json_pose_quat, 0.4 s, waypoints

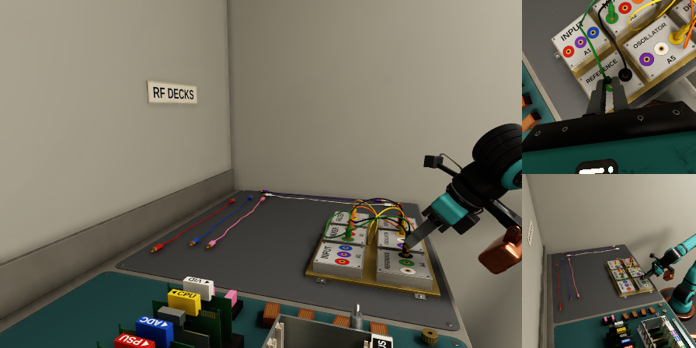R 460 52 86, 56 -25 -79, -40 -92 0, 12. Base. Camera 520 740 342, 35 -92 -19, -93 -35 -1
{"arm": {"position": [0.460, 0.052, 0.086], "rotation": [0.067, 0.926, -0.193, 0.316], "gripper": 0.012}, "base": [0.000, 0.000, 0.000]}

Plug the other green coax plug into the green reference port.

{"arm": {"position": [0.461, 0.052, 0.059], "rotation": [0.067, 0.927, -0.193, 0.314], "gripper": 0.000}}
